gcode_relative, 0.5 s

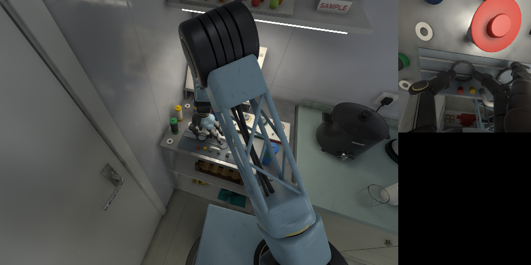R 585 351 848, 0 0 -100, 2 -100 0, 36, tips 0 -32 176, 30 106 171, 0 28 178, -30 106 171. Base. Camera 11 222 1674, 57 15 -81, 25 -97 0

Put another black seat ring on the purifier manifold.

G91 G1 X12.0 Y-34.3 Z26.6 A-0.1 B0.0 C20.7 S21.1
M100 (index) 0.0 -5.6 2.4
M100 (ring) 0.0 -5.6 2.4
